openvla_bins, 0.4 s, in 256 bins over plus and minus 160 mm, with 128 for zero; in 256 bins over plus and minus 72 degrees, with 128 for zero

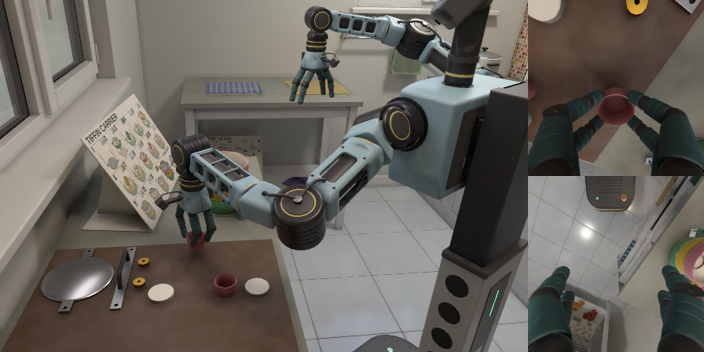R 149 -249 1277, -2 90 44, -79 25 -56, 112, tips 19 -66 131, 19 66 131, -19 66 131, -19 -66 131. L -166 143 1007, -3 90 44, -58 -37 72, 26, tips 19 21 130, 19 -22 130, -19 -22 130, -19 22 131. Base. Camera 636, 2 -90 -44

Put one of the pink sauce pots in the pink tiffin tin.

128 128 128 128 128 128 255 128 128 128 128 128 128 128 128 128 128 128 128 136 60 142 128 128 128 25 128 128 128 128 129 127 128 129 128 128 127 128 128 128 128
